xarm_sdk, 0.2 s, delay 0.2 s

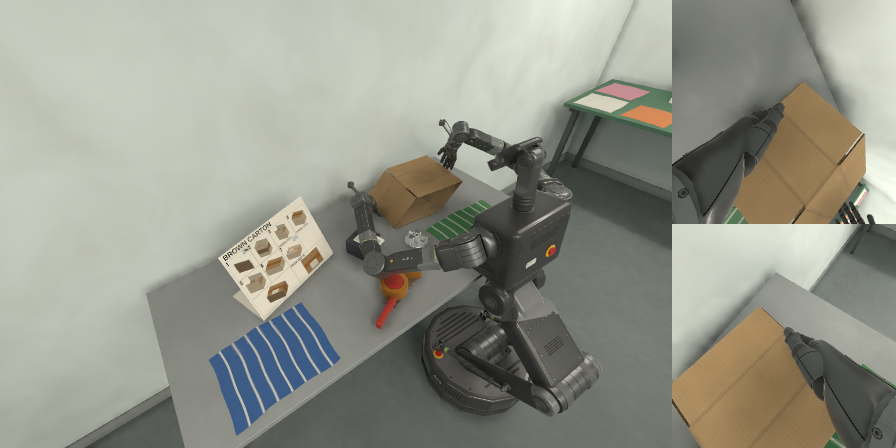R 581 -130 991, 26 59 -76, 28 -80 -53, 25, tips 55 104 75, 26 141 100, 5 148 108, -17 139 104, -40 121 87. L 609 147 910, 10 -99 -5, -37 -8 92, 28, tips 56 -104 74, 26 -141 100, 4 -152 103, -19 -143 99, -40 -123 85. Base. Camera -389 914 1876, 67 -33 -67, -50 -86 -8
right.set_servo_cartesian([581.2, -130.2, 990.6, -145.1, -21.8, 4.6])
right.set_gripper_position(226)
right.move_thumb(55.0, 103.8, 74.5)
right.move_index(26.2, 140.8, 100.4)
right.move_middle(4.7, 147.8, 108.1)
right.move_ring(-17.3, 139.2, 103.6)
right.move_little(-39.9, 121.4, 87.3)
left.set_servo_cartesian([609.0, 147.3, 909.5, 93.1, -22.2, 4.7])
left.set_gripper_position(249)
left.move_thumb(55.8, -103.6, 74.0)
left.move_index(26.4, -141.1, 100.1)
left.move_middle(4.1, -152.4, 103.0)
left.move_ring(-18.5, -143.3, 98.8)
left.move_little(-40.0, -122.8, 84.6)
base.move(0.0, 0.0, 0.0)

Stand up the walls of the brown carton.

right.set_servo_cartesian([582.7, -113.7, 1000.8, -143.5, -22.0, 4.6])
right.set_gripper_position(219)
right.move_thumb(55.1, 103.7, 74.5)
right.move_index(26.9, 143.1, 97.3)
right.move_middle(4.7, 146.2, 110.0)
right.move_ring(-17.4, 142.3, 101.0)
right.move_little(-39.6, 123.3, 84.5)
left.set_servo_cartesian([607.9, 142.4, 908.2, 91.4, -21.4, 4.9])
left.set_gripper_position(248)
left.move_thumb(55.8, -103.6, 73.9)
left.move_index(27.1, -143.0, 97.3)
left.move_middle(2.1, -152.4, 103.0)
left.move_ring(-18.5, -140.6, 101.8)
